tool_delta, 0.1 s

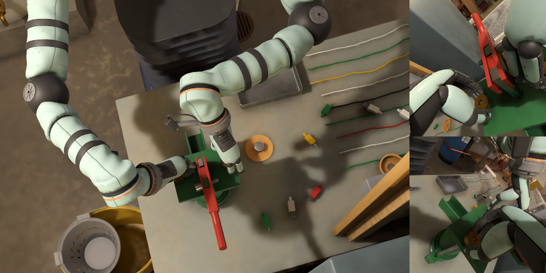R -161 1083 275, 0 100 1, 88 -1 47, 23, tips 13 22 104, 20 57 105, 5 57 105. L -52 1085 304, -2 100 0, -57 -1 82, 23, tips 12 -21 104, 20 -57 105, 5 -57 106. Base. Camera 1303, -9 94 32, 100 9 0

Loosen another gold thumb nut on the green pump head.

R500501500501500514503t500498500i500502500m500502500 L499500500501499514502t500501500i500498500m500498500 B500500500
